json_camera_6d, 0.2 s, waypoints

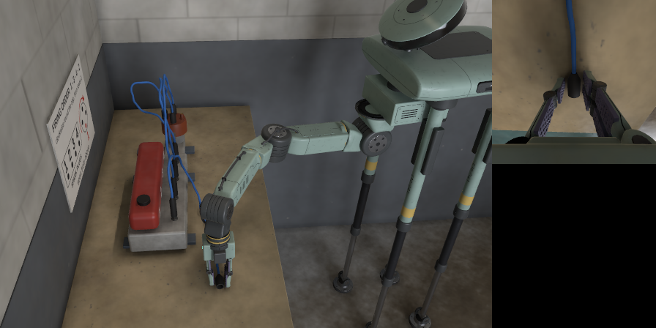R -75 320 1355, -1 84 54, 99 -7 12, 31. Base. Camera 1091, 2 -80 -60
{"arm": {"position": [-0.075, 0.320, 1.355], "rotation": [-0.142, -0.537, 0.832, 0.990, -0.070, 0.123], "gripper": 0.031}, "base": [0.000, 0.000, 0.000]}

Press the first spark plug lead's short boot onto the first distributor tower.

{"arm": {"position": [-0.075, 0.319, 1.355], "rotation": [-0.141, -0.537, 0.832, 0.990, -0.070, 0.123], "gripper": 0.000}, "base": [0.000, 0.000, 0.000]}
